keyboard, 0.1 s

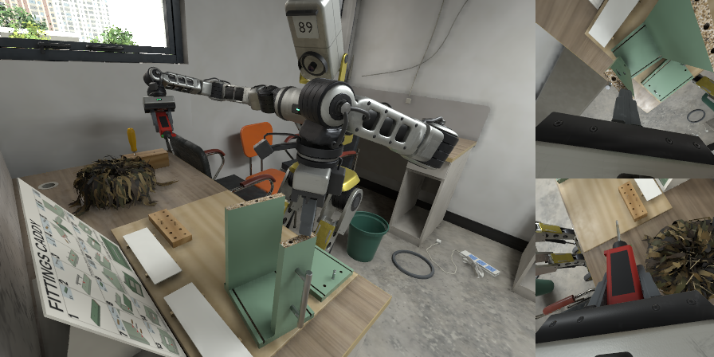R -383 290 1011, 28 84 -47, -87 1 -49, 42. L 82 267 376, -1 100 -2, 30 2 95, 0. Base. Camera 533, 3 43 90, 100 -6 0

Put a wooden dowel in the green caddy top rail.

R> x10 L> a2 r13 w3 j1 z17
